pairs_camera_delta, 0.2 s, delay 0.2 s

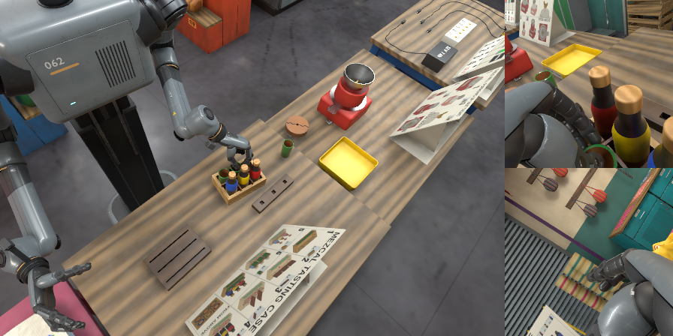R -388 283 684, 100 -6 -3, 3 86 -51, 96, tips 17 -13 122, 29 106 123, 6 107 125, -18 107 121. L -40 -9 1052, 6 79 60, -94 25 -23, 8, tips 16 -35 123, 25 -59 125, 6 -60 124, -13 -42 57. Camera 979, 8 -51 -86

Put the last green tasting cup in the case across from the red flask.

R: position x=+0 y=+0 z=+0 rotation rx=+0.0 ry=-0.1 rz=-0.1 thumb thumb_x=+0 thumb_y=+0 thumb_z=+0 index index_x=+0 index_y=+0 index_z=+0 middle middle_x=+0 middle_y=+0 middle_z=+0 ring ring_x=+0 ring_y=+0 ring_z=+0 | L: position x=+3 y=-19 z=-24 rotation rx=+0.0 ry=-0.1 rz=-0.2 grip=+3 thumb thumb_x=+0 thumb_y=+2 thumb_z=+0 index index_x=+0 index_y=-2 index_z=+0 middle middle_x=+0 middle_y=-1 middle_z=+1 ring ring_x=+0 ring_y=+2 ring_z=+8
